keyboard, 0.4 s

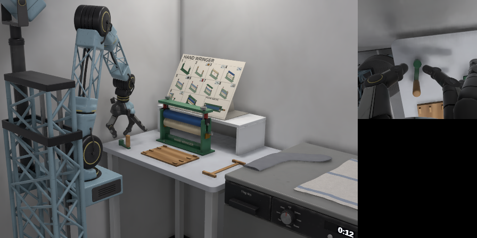R -283 689 2264, -10 98 18, 81 -3 58, 35, tips 0 -35 175, 30 124 158, 0 23 176, -30 119 162. Camera 754, 0 26 96, 100 0 0

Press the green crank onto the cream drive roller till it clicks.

> f4 w1 z5 thumb 0 2 0 middle 0 -1 0
